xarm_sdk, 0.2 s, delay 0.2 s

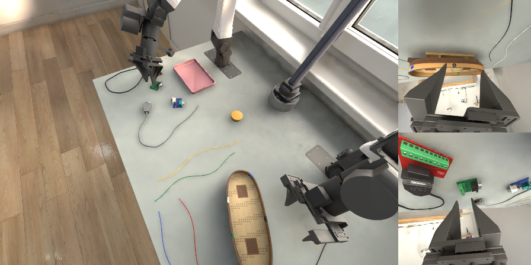R 385 -334 35, 52 35 -78, -54 84 2, 29. L 309 306 96, 59 -4 -81, 38 89 23, 75. Camera 526 207 558, -29 -41 -87, -84 55 2
right.set_servo_cartesian([385.2, -333.9, 34.6, 178.6, 39.1, -148.2])
right.set_gripper_position(324)
left.set_servo_cartesian([309.0, 305.7, 96.3, 163.9, 33.1, 147.9])
left.set_gripper_position(850)

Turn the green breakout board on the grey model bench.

right.set_servo_cartesian([385.1, -334.6, 15.9, 179.2, 39.3, -147.3])
